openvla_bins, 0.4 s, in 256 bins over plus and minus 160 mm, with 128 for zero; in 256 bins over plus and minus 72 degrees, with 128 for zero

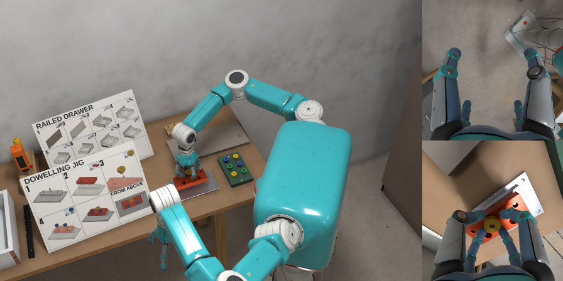R -89 128 1999, 5 71 71, 48 60 -64, 36, tips 0 -25 123, 25 0 123, 0 25 124, -24 0 123. L -107 304 1424, 5 71 70, 32 -68 66, 126, tips 0 73 123, 73 0 123, 0 -73 123, -73 0 123. Base. Camera 1560, -5 -71 -70

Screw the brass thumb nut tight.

128 128 128 124 64 64 74 128 128 128 128 128 128 128 128 128 128 128 128 128 128 128 128 128 128 255 128 128 128 128 128 128 128 128 128 128 128 128 128 128 128
